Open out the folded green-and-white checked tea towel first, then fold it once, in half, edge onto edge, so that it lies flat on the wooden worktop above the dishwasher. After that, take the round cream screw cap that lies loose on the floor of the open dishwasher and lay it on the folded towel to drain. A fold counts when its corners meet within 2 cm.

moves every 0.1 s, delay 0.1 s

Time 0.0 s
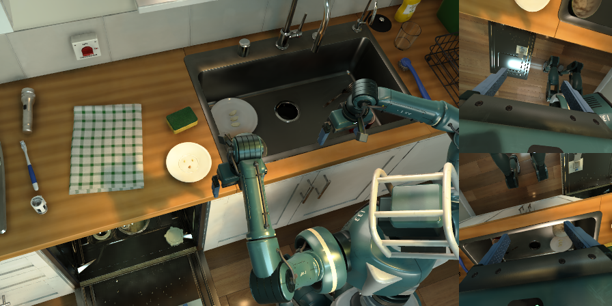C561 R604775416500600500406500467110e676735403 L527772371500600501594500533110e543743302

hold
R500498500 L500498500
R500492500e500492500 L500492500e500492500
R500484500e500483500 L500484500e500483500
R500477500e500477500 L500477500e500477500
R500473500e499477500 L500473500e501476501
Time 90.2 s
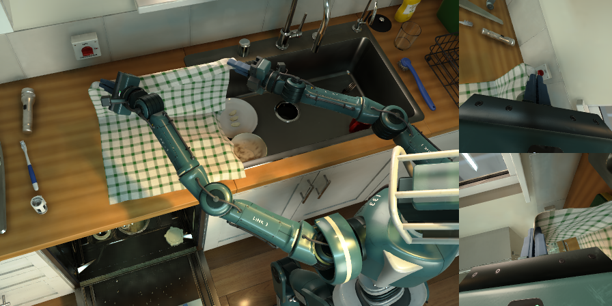C561 R521764474413508549507600496002e641764425 L429766449431538561525433570002e513766360

R503476503501501503500 L502482503515496491500
R503476503502501503500 L503482502515496492500
R503478504502502502500 L503484502515496492500
R502482503502502502500 L502487502515496491500
R502486503 L502489503514497490500
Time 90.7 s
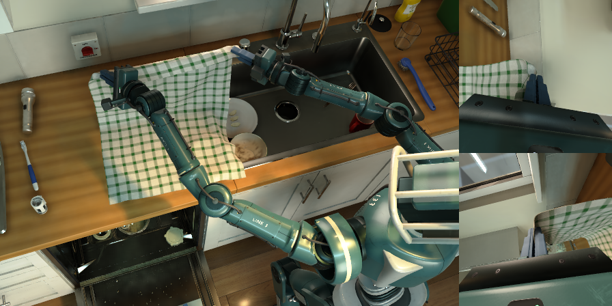C561 R523752476414503551502600499002e641760425 L430757451431531566509414550002e513765359

R502489504501501502500 L502492503514497489500
R502491505501502502500 L502493503514498489500
R501494504501502502500 L502496503513498490500
R501497504501502502500 L501498502512498490500
R501502503 L501502502509498493500
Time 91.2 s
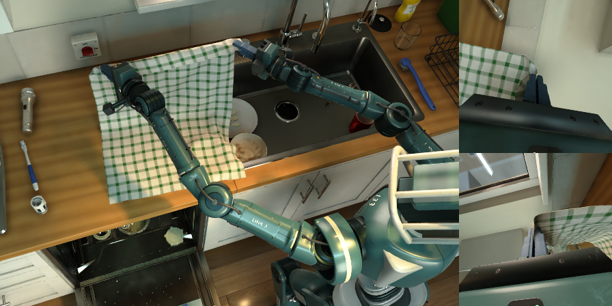C561 R524747478415499553499600501002e640758424 L431753452433526570490404527002e513765360

R501506503500500500500 L501506502505499496500
R500510503500500499500 L500509502
R500513502499500499500 L500510501500500499500
R500516501499500499500 L500512501
R500515502 L500513501
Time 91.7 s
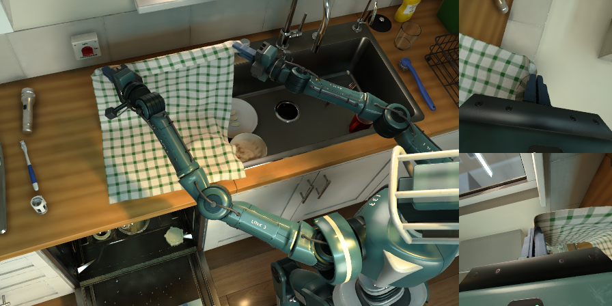C561 R524751479416500554500600500002e640761424 L432756453434525571483403518002e512768359

R500515503500500499500 L500512501
R500515502499500499500 L500512501499500499500
R500509501 L500507500
hold
R500500500
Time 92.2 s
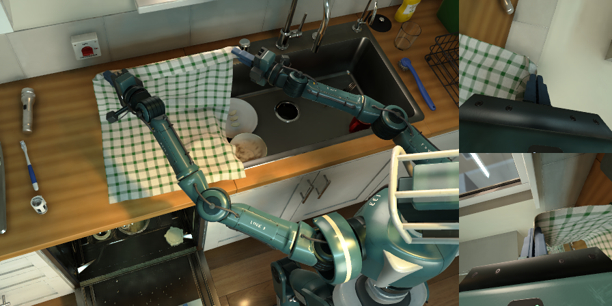C561 R524758480416502554501600499002e640764425 L432761453434526571482404519002e512770358

L500500500
hold
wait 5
R499484491501499500500 L499486492502499501500e497495491
R498468482501498501500e504476499 L497472484503499502500e495491485
R498459476501497501500e505471497 L496463477503499503500
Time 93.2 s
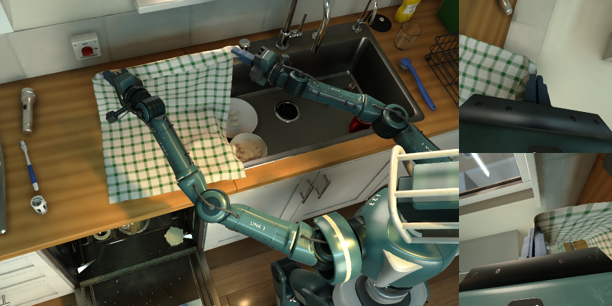C561 R523754478415501553501600499002e641763425 L431758452433525570483403518002e511770357

R499460476500497501500 L498464477503499503500
R500462475500497501500 L499466476503499503500
R502462472501496501500 L501465474504499503500
R504462469501496501500 L503464471504500503500
R506462469501496502500 L505463470504500503500
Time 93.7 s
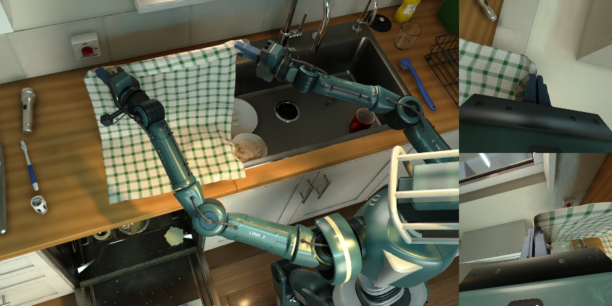C561 R524735465412500548500600500002e644749424 L431742440431518570487402513002e509766348

R506463467501496502500 L505463469503500503500
R507463467501496502500 L506464468503500503500
R507463466501496501500 L507464467503500502500
R508463467501496501500 L507464467503500502500e499492481
R508463467501496502500 L508463467503500502500
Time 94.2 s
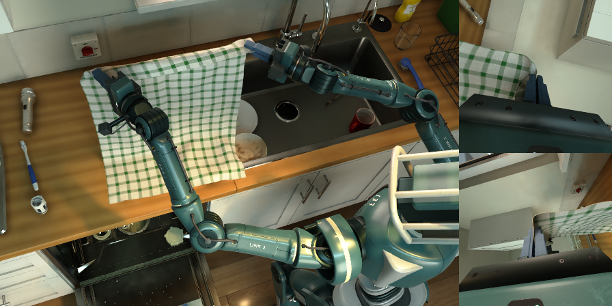C561 R528716448409497542497600501002e649738422 L435723424431510571492401507002e507764337

R508464468500495502500e509478490 L508463467502500502500
R508465468500495501500 L509464466502500502500
R509465468501495501500 L509465466
R509466468501494502500 L509467466502500501500
R509468470501494502500 L508468468502500501500
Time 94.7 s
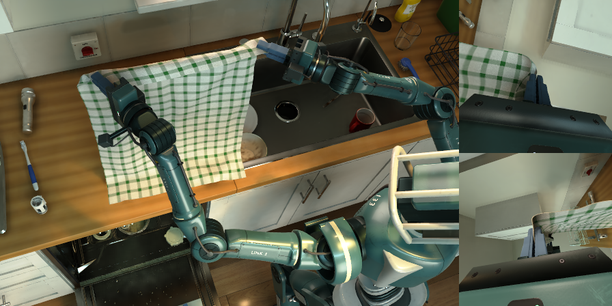C561 R533695429406494533495600502002e654727417 L440702404431505572496400504002e508760331

R508472472501494502500 L508471468502499502500
R508475472501495502500 L508475469
R508478473500495502500 L508477469501500501500
R508480473500494502500 L509479470501500501500
R508482474500494502500e506491494 L509482470
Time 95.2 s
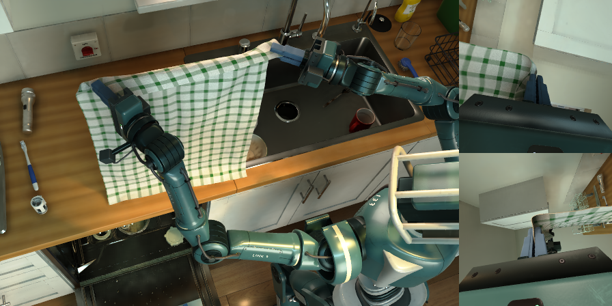C561 R538682415403491524491600502002e656721413 L445689388431502572498400501002e509756328

R508484475501494501500 L508485471501499501500
R507488476501494501500 L508488472
R507492478500494501500 L508491473501500500500
R507495479500495500500 L507494475e501499489
R506496480500495500500 L507496476
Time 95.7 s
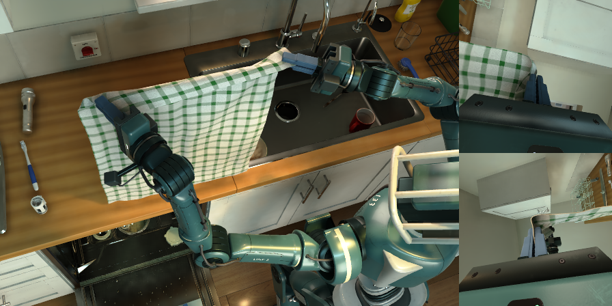C561 R542676403402489514489599502002e659718412 L450683374430501572499400500002e509754325

R506497481500495500500 L507497478
R505498483500496500500 L506498480
R505499486500497500500 L505499483
R505500486500498501500 L504500484
R505500487500498501500 L504501485
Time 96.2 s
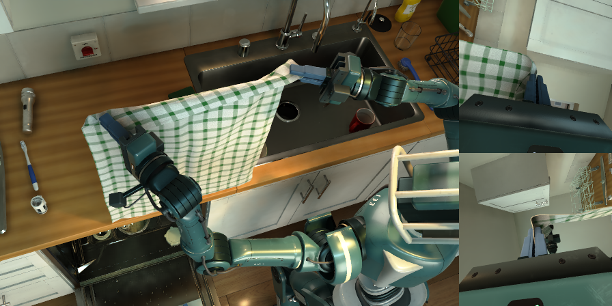C561 R545675393401490507490599501002e661717412 L454681363430501572499400500002e510754321

R504501489500498500500 L504501487
L503500492
R501500498 L501500497
hold
R500500500
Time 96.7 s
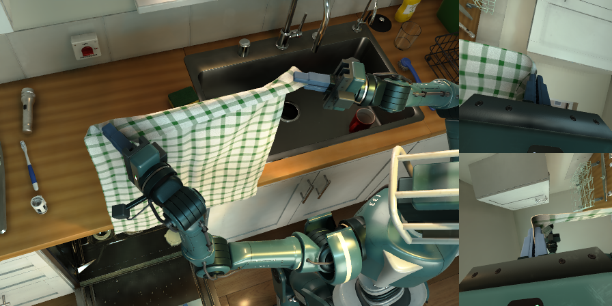C561 R546675390401490505490599501002e662717412 L456682358430501572499400500002e510755319

hold
hold
hold
hold
hold
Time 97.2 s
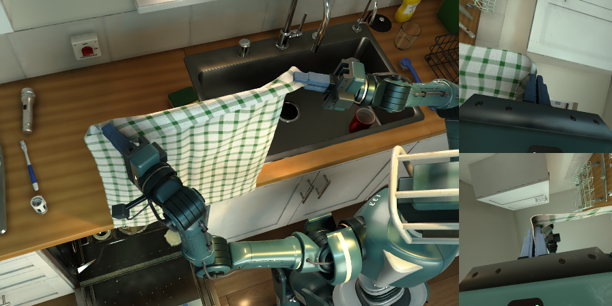C561 R546675390401490505490599501002e662717412 L456682358430501572499400500002e510755319

hold
hold
hold
hold
hold
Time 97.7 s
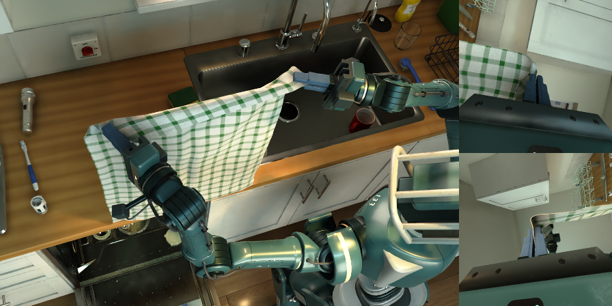C561 R546675390401490505490599501002e662717412 L456682358430501572499400500002e510755319

hold
hold
hold
hold
hold
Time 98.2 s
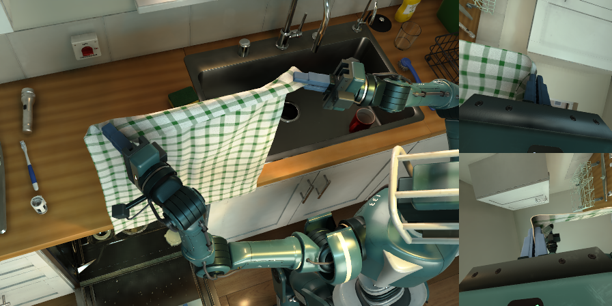C561 R546675390401490505490599501002e662717412 L456682358430501572499400500002e510755319

hold
hold
hold
hold
hold
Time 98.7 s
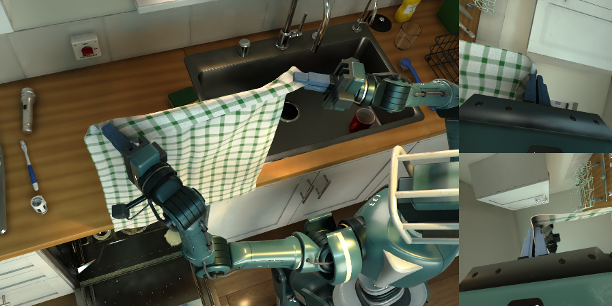C561 R546675390401490505490599501002e662717412 L456682358430501572499400500002e510755319

hold
hold
hold
hold
hold
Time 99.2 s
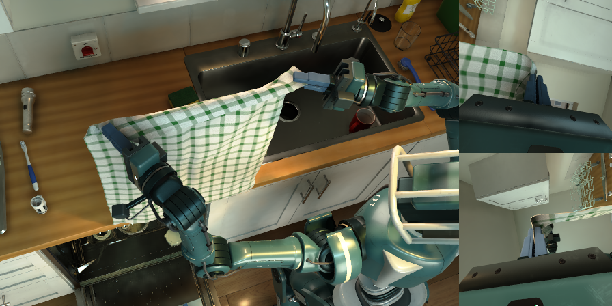C561 R546675390401490505490599501002e662717412 L456682358430501572499400500002e510755319

hold
hold
hold
hold
hold
hold
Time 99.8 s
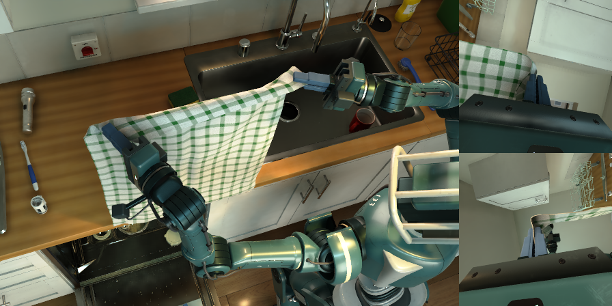C561 R546675390401490505490599501002e662717412 L456682358430501572499400500002e510755319

hold
hold
hold
hold
hold
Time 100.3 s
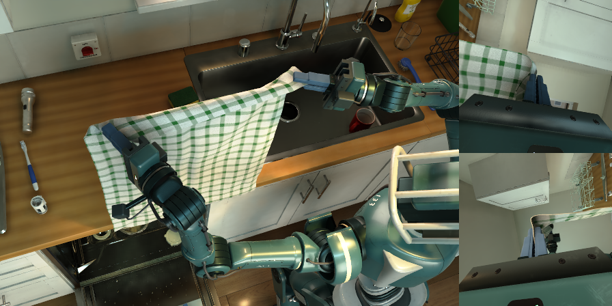C561 R546675390401490505490599501002e662717412 L456682358430501572499400500002e510755319

R499510499 L499510499
R498521498e505502506 L497521498
R497526499 L495526498
R496524501500501500500 L495525501
R496520506500502500500 L496521506499500499500
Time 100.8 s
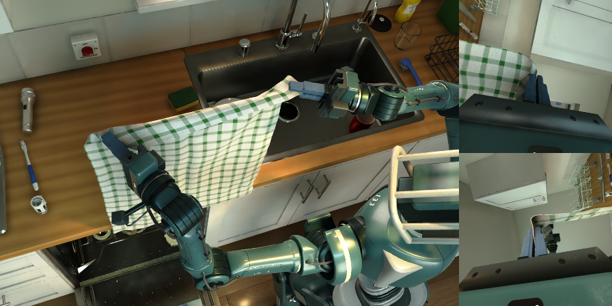C561 R545683389401490505490599501002e663718414 L454690358430500572499400500002e509761314

R495517510500502500500 L495517510
R494511515500503500500 L494510515499500499500
R494506519500504500500 L493506519
R494501522500504499500 L493502522
R493499523500504499500 L493499522499500500500
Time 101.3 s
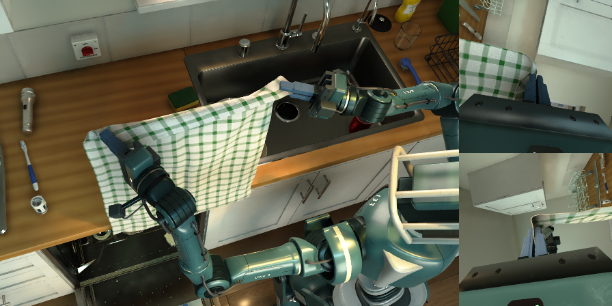C561 R542689396401490511490599501002e662721417 L451696365430503572498400502002e510766310

R493498522500504499500 L493497522
R494497521500505500500 L493497522499500499500
R494497521500505500500 L493497521
R494497520500504499500 L494496519
R494497519500504499500 L494497518500500500500
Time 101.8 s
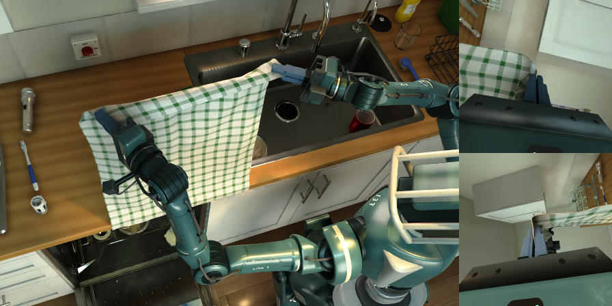C561 R538688407402492518492600502002e659722416 L447695376431505572496400503002e508762318

R495498518500505500500e495498494 L495499518e500493508
R495502517500505500500 L495503517
R496505516499504499500 L495506516500500500500
R495510516499504499500 L495511516
R495514517500504499500 L495514516
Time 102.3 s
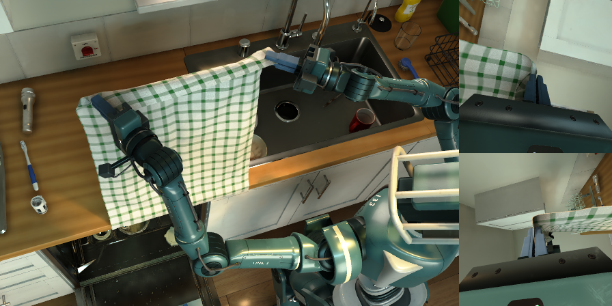C561 R535689416404494526494600501002e656722414 L444696385431505572496400504002e508759322

R495518517500505499500 L494518516
R495520517500505499500 L494520518500500499500
R494523519500504499500 L494523520499500499500
R494525521499504499500 L494525521499500499500
R493526522499504499500 L493527522
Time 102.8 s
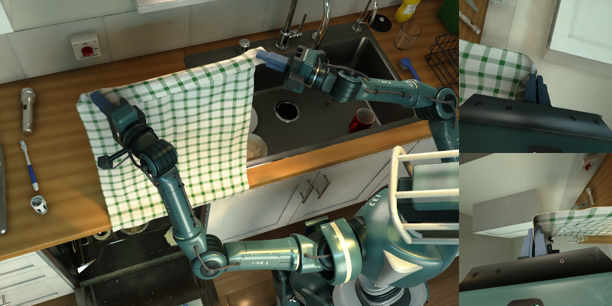C561 R532698425406495533496600502002e654726416 L441705393431506572495400504002e508763321

R493527523500504499500 L493528523499500499500
R492528525500503499500 L492529524
R492529526500503499500 L492529525
R492529525500503499500e494515506 L492529525499500499500
R493529524499503500500e494515506 L493529524
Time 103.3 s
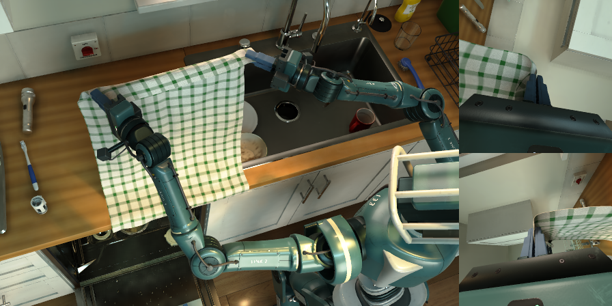C561 R527714438408498539498600501002e650734420 L436721407431508572494400506002e507766322

R493529524499503500500 L493528524499500499500
R493528523500503499500 L493529523498500498500
R493527522500503499500 L493529522497500497500
R494527521500503499500 L493528521497500497500e500499512
R494528522500503500500 L493527521497500498500
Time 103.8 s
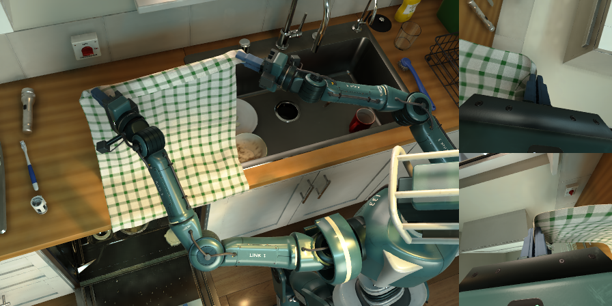C561 R523728449410499543499600501002e646743423 L433735418431513571490401509002e507768327

R494526520500503500500 L494525520498500498500
R496516513 L496518513
hold
hold
hold
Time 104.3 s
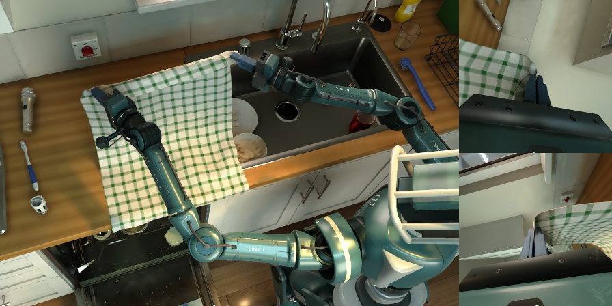C561 R521738457411500546500600500002e643750423 L430745426432517571488401512002e507768332

R500500500
hold
hold
hold
hold
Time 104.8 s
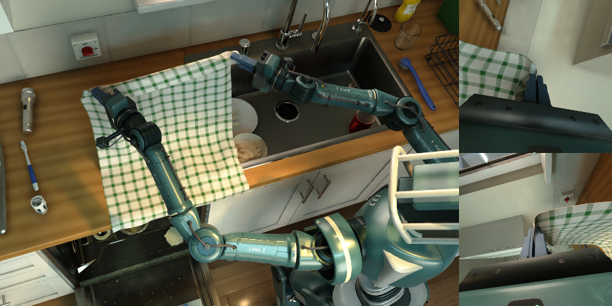C561 R521738457411500546500600500002e643750423 L430744426432517571488401512002e507768332

hold
R500500500
hold
hold
hold
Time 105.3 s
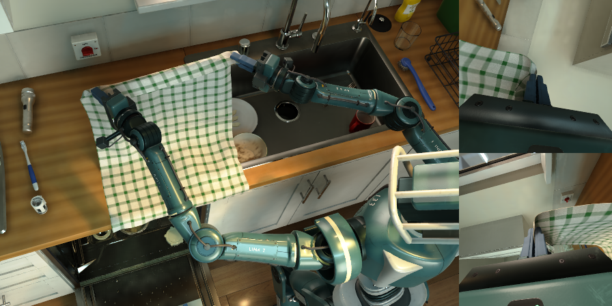C561 R521738457411500546500600500002e643750423 L430744426432517571488401512002e507768332

hold
hold
hold
hold
hold
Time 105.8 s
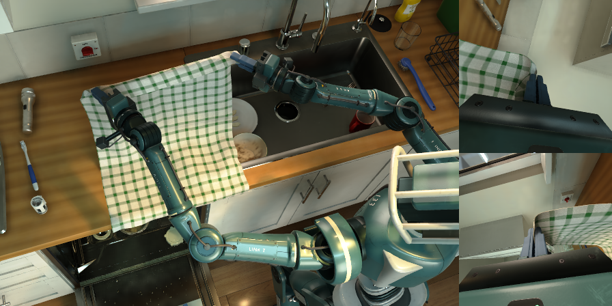C561 R521738457411500546500600500002e643750423 L430744426432517571488401512002e507768332

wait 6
R500502501 L500502501499500499500
R499512505499501499500 L498511506498500499500
R498523510 L497521511498501498500
R498529510499501499500 L497528513497501497500
R499530508500501499500 L498528510497501497500
R500528502499501498500 L499525504497502497500
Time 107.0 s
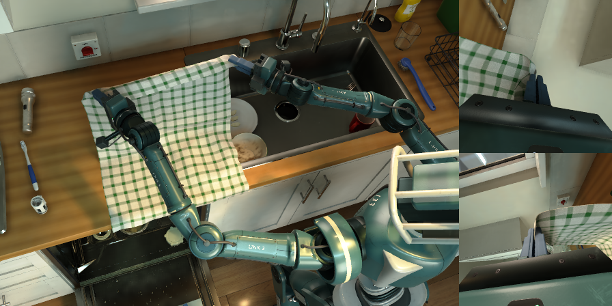C561 R520745460412501547501600499002e642754424 L429752429433521571485402515002e507769334

R501528498 L500524499496503497500
R502527494499500498500 L501523494495503496500
R503527491498500497500 L503524492495504496500
R504528489498500496500e505505505 L504525489493506495500
R504528487498500496500e505506505 L503526487492508494500
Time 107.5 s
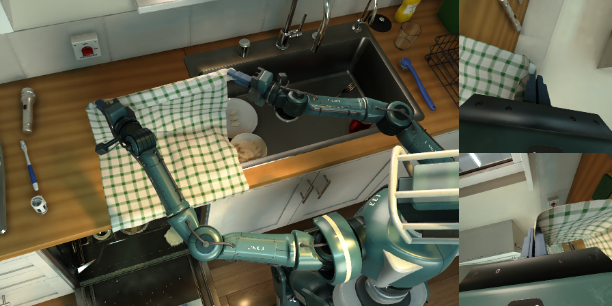C561 R521760459412505548505600497002e643762427 L429764429438530572480405523002e507772332

R504527487497500496500 L503525487490509494500
R504526486497500495500 L504524486489510496500
R504524485497500494500 L505522485487509500500
R505521483497499494500 L504520484486508504500
R505519484497499495500 L505518485485508506500
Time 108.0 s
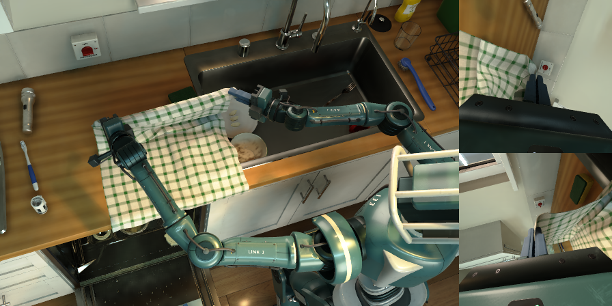C561 R523774452413514547513599493002e645765429 L432777422452547574479412543002e507772328

R505518485497499495500 L504517485485508506500
R504516485497499495500 L504515485485508507500
R504514486497499495500 L504514486485508508500
R504512487498500496500 L503512488485507509500
R503511489498500496500 L503510490485506509500
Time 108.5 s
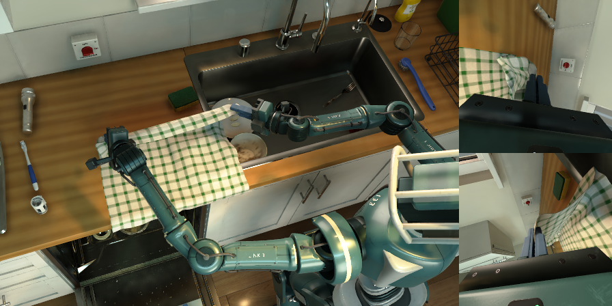C561 R525783444414524545522597489002e647766430 L434786414456561566496425567002e507773324

R503511489498499497500 L503509490486505509500
R503510489498499497500e501497500 L503508490486506509500
R503510490498499497500 L502508491486506509500
R502509490498499496500 L502508491485506510500
R502510490498499496500 L502509491485506510500
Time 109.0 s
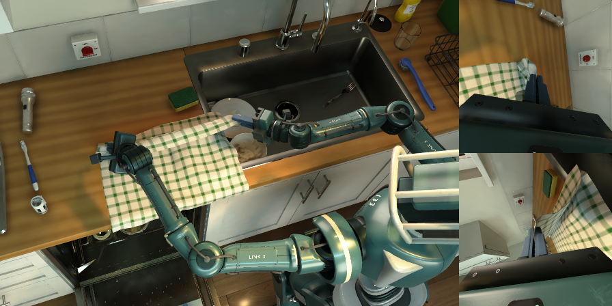C561 R527788438415531543527595486002e647765430 L436791409452569554515446583002e507773323

R503509489499500497500 L503509491486506509500
R503510489499500497500 L503509490486506509500
R503509489498499497500 L503508490486506510500
R502509490498499497500 L503508491486506509500
R502509490498499497500 L503509491486506509500
